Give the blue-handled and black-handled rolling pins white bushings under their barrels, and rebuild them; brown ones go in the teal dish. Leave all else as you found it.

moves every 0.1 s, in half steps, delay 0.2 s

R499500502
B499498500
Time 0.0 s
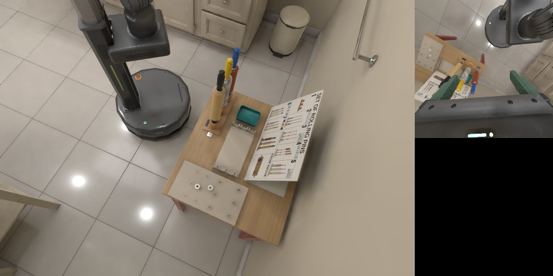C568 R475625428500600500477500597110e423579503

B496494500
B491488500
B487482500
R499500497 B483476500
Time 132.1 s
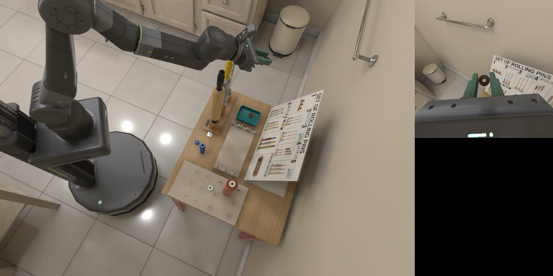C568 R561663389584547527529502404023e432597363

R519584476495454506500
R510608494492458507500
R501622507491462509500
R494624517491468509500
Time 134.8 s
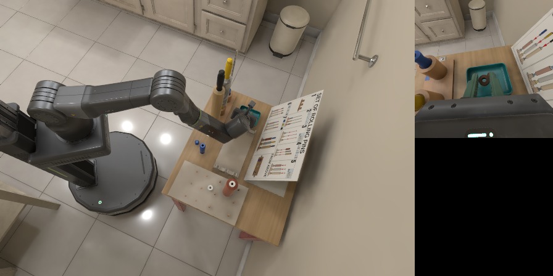C568 R561761394535567566588500452023e476657353

R499532502
R499540502
R497534501
R497520501
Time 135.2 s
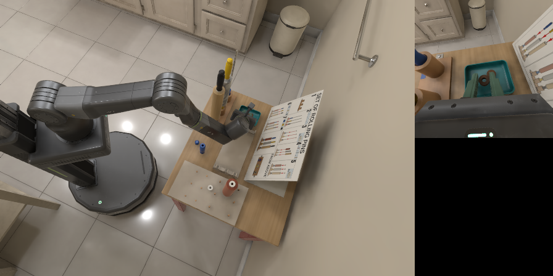C568 R561767394535567566588501452023e477663354

hold
hold
hold
R498498499500500500510
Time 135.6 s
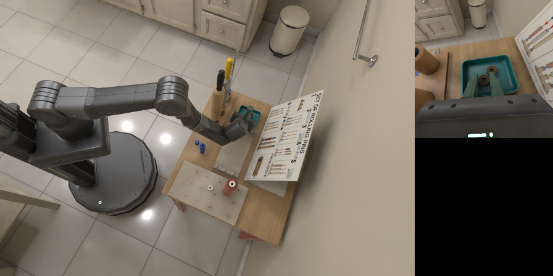C568 R561770394535567566588500452023e478665354

R498498499500500500509
hold
hold
hold
hold
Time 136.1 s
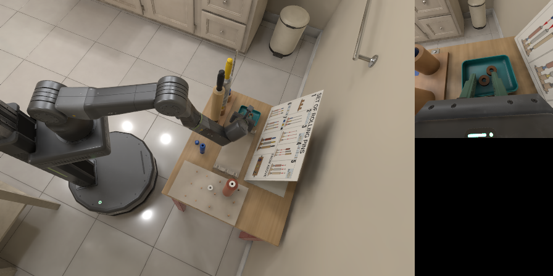C568 R561770394535567566588501452032e478665354

R499488502
R499472502
R497456501
R496446500
R494450486496506505500
R488468461490520511500
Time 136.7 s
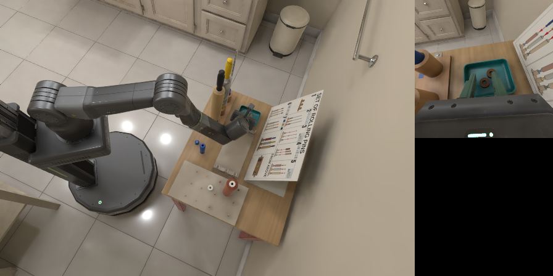C568 R561764394535567566588501452032e476658353

R479482434485534517506
R471488414483548521500
R467492404482556522500
R464494402481560520500
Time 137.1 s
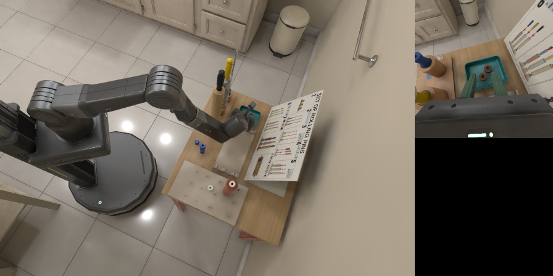C568 R558757384539575553577504437032e471645350

R460496400483562516500
R456496403486564511500
R453496401488564507500
R448496401489564504500
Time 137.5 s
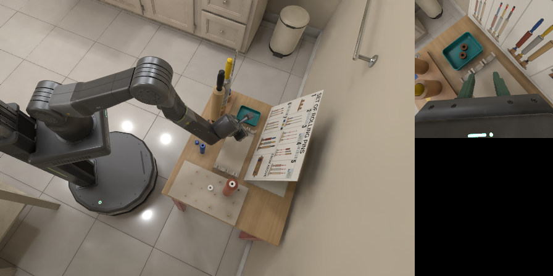C568 R549756362546585524541504409038e465634347

R447496400492564498500
R444498401494564495500
R439500401494564490500
R436500404494560486500
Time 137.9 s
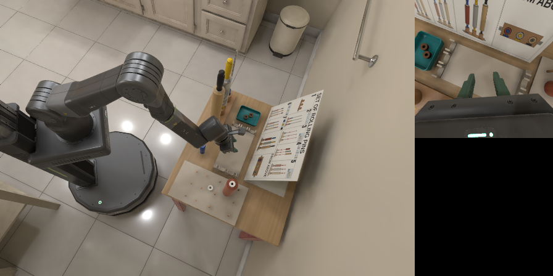C568 R539755341549587496495498400038e461627342

R430504406493556483500
R426508410490552479500
R423514420489546477500
R421518434489536477500
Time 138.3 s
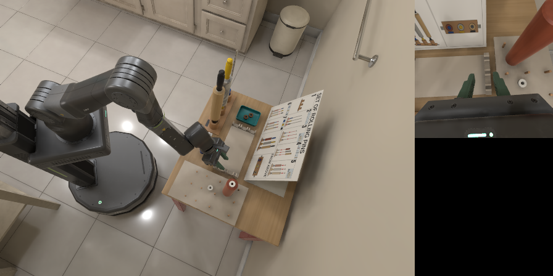C568 R525756320551580469453496412038e458626335

R429520454490526479500
R450514475492516485500
R472510489495508491500
hold
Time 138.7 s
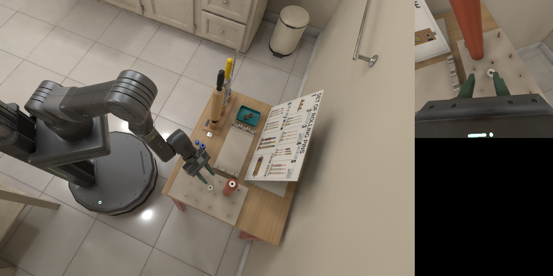C568 R510760308553569451433500426038e459631328

hold
hold
R504506495
R514518489
